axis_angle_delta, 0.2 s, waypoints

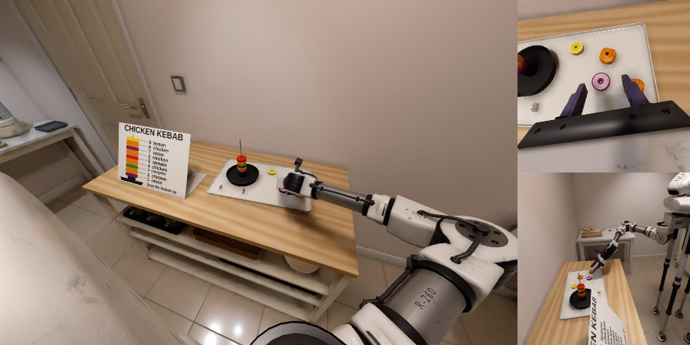R 807 215 88, 68 32 -66, 42 -91 0, 63. Base. Camera 244 43 607, 67 39 -63, 50 -86 0

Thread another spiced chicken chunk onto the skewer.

position: 0.5 -4.8 -1.3; rotation: -0.50 0.86 0.00 0.5
base: 0.0 0.0 0.0
